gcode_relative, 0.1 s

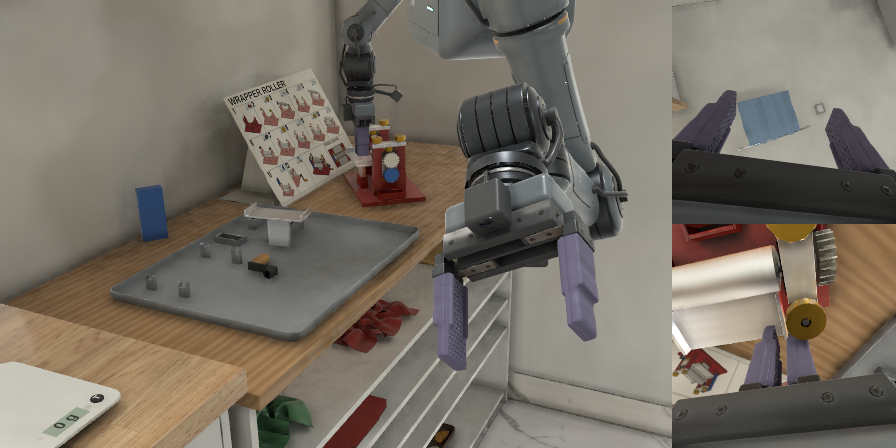R 107 -663 976, 1 -1 -100, -8 100 -1, 12. L 161 703 1208, 19 82 -54, -77 47 44, 94. Base. Camera 331 1212 1499, -8 -93 -35, -99 10 -4

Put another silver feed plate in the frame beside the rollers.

T1 G91 G1 X0.3 Y0.3 Z15.0
